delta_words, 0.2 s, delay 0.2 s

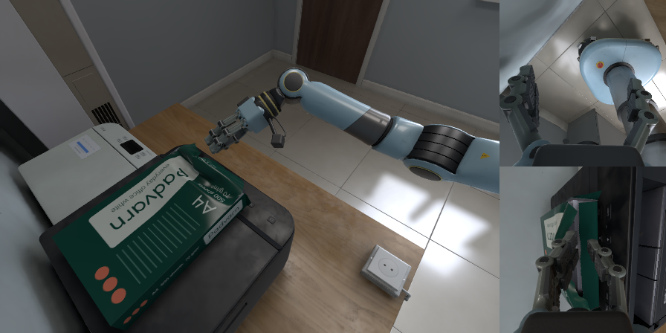R -102 404 410, -82 46 -34, 33 87 38, 13. L 330 712 -422, 0 100 0, -6 0 100, 104. Camera 1471, -3 76 65, 100 4 0

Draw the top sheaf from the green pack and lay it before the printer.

R down 3 near 1 tipaway 0 L right 0
